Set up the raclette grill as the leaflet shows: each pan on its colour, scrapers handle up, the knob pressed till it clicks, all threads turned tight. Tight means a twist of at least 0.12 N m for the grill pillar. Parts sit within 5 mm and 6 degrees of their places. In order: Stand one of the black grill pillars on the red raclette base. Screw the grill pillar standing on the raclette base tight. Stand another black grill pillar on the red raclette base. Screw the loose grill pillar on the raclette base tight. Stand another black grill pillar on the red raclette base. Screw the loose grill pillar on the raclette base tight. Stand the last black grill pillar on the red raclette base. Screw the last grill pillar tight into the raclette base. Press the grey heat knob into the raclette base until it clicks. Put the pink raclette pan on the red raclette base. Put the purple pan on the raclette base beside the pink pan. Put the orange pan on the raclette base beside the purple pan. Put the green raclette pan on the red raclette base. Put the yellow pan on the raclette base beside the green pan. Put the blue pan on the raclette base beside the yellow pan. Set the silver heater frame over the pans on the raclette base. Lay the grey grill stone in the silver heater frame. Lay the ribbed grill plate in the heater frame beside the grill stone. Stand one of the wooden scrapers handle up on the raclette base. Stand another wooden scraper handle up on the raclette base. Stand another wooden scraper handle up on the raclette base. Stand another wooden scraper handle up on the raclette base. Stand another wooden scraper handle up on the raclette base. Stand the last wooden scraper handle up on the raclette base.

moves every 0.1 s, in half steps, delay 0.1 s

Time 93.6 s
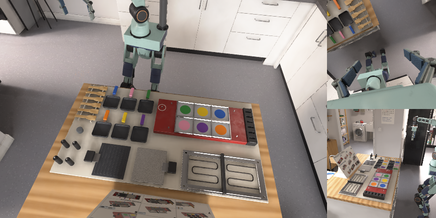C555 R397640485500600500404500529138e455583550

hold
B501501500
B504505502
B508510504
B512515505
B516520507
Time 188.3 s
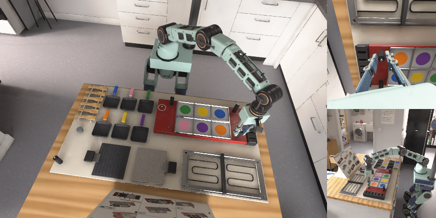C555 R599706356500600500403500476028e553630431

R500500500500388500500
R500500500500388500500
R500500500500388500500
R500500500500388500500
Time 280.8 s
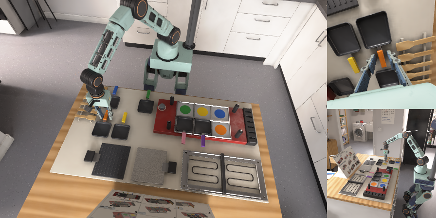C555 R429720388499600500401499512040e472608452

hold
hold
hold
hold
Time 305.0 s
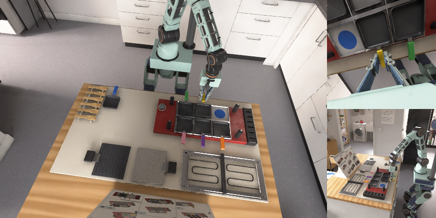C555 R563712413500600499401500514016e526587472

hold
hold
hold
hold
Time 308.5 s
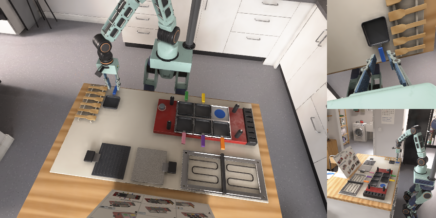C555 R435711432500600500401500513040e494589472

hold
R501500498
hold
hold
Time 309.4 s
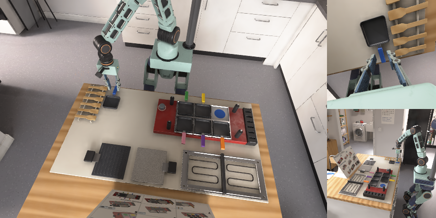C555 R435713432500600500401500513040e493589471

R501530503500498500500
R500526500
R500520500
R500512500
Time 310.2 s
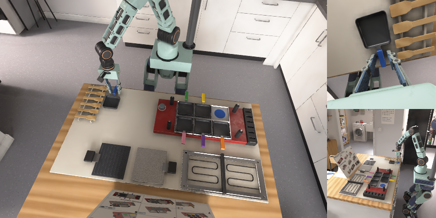C555 R435720432500600500401500513039e490591467

R500500500
hold
hold
hold
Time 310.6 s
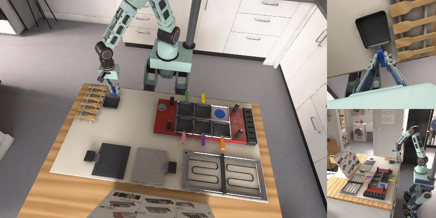C555 R435720432500600500401500513017e490591467

hold
hold
hold
R503492499
R507482498
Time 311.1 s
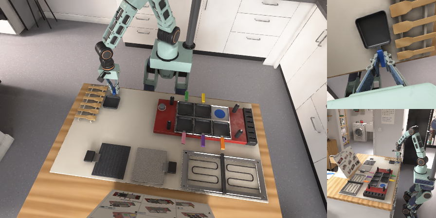C555 R435720432500600500401500513016e490591467

R522468497
R542458494
R569448490
R591442487
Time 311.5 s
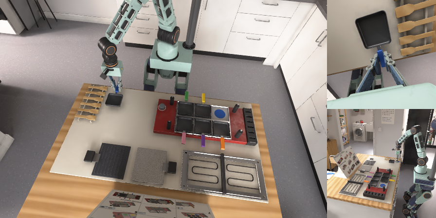C555 R442713431500600500401500513016e495588472

R605442485
R613446484
R618450484
R620454482
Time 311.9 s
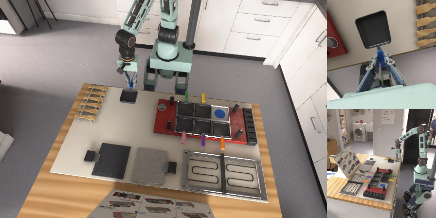C555 R465700428499600500401499513016e507583486

R618460482
R620466482
R622470483
R625476482
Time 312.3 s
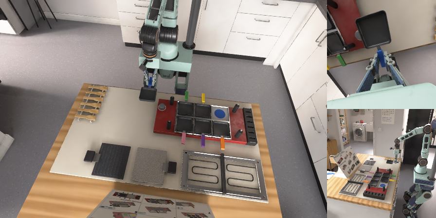C555 R491692424499600500401499513016e512581498

R627482481
R628488479
R627494481
R627500483501502498500
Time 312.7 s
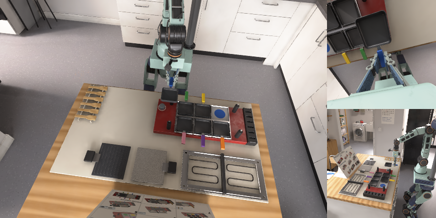C555 R516688420499600500401499513016e514581500

R629506481
R627512481
R625518482
R625522482
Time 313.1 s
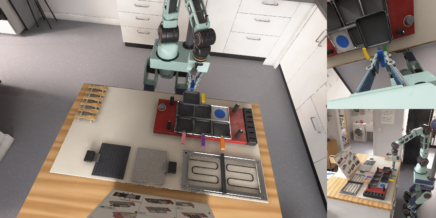C555 R547690416498600500401498514016e517582491

R623528481
R619534480
R607540484
R594542486e547526449
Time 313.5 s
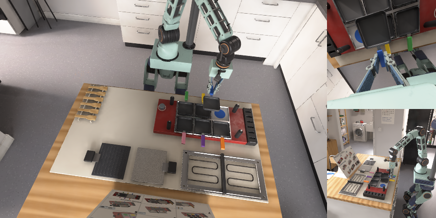C555 R573697412498600501401498514016e525586475

R567538489
R542532494
R518524496
R504514499
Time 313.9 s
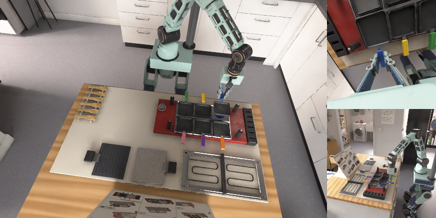C555 R586704410499600500401499514016e534591466

R498506499
hold
hold
hold
hold
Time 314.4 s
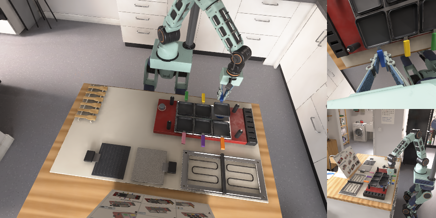C555 R586706410500600500401500514016e534591465

R501506498
R501514498
R501520498
R500524500498500499500
R500522500
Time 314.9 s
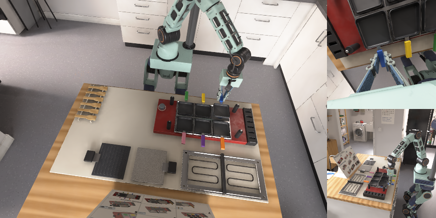C555 R586708410500600500401500514016e535592464

R500518500
R500512500
R500508500500500500517
hold
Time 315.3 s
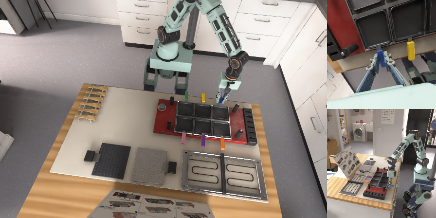C555 R586713410500600499401500514016e536593462

hold
hold
hold
hold
R500492500
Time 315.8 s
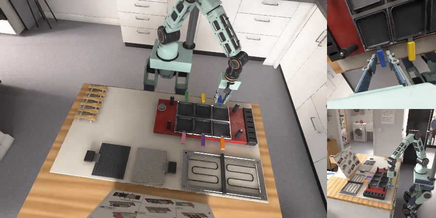C555 R586713410500600499401500514033e536593462

R501482498
R499470491497500501500
R497462478
R494458451493500502500
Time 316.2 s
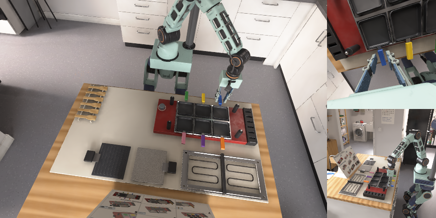C555 R586708409499600498401500513033e535592464

R491462427489500501503
R490470408487500502500
R486476389484500503500
R486484383484500503500
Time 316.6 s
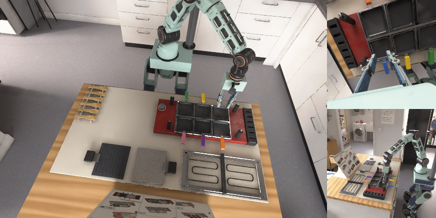C555 R584701394499600491401500514036e535593461

R486490381482500502500
R486496381480500502500
R486500383480500502500
R484506380480500502500
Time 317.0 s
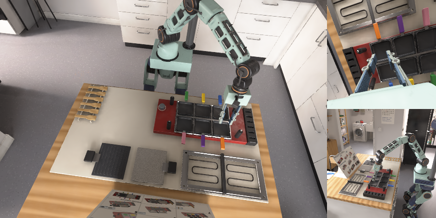C555 R581698365496598478401499514037e538600451

R486514381480500502500
R486520383480500502500
R486524381480500502500
R486528383480500502500
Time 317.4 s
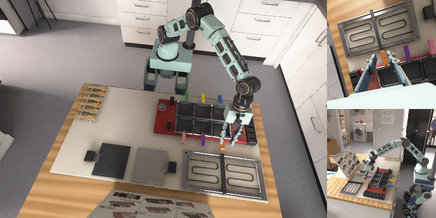C555 R577701339494594466401499514037e541611440

R489532392483498500500
R490532412485498501500
R492528432487500500500
R496520456490500499500
